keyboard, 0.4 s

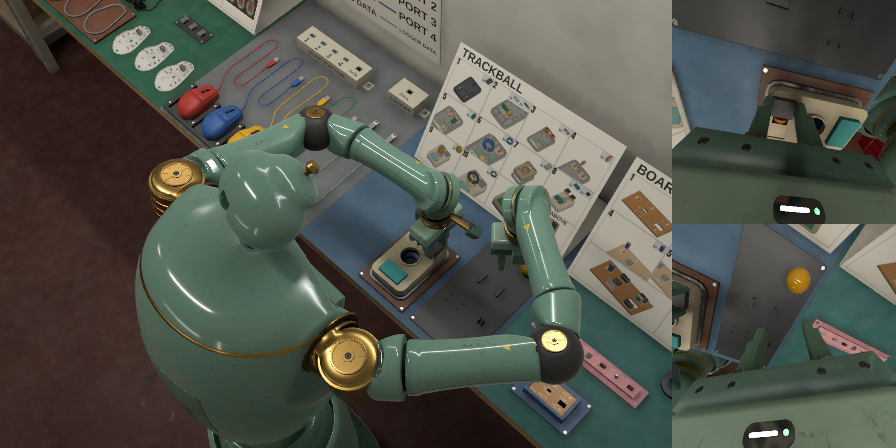R 226 1434 786, 1 100 0, 99 -1 -11, 48. L 72 1495 869, 0 100 0, -73 0 -69, 31. Base. Camera 1551, -8 84 53, 100 9 0

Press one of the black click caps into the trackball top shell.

L> f3 x31
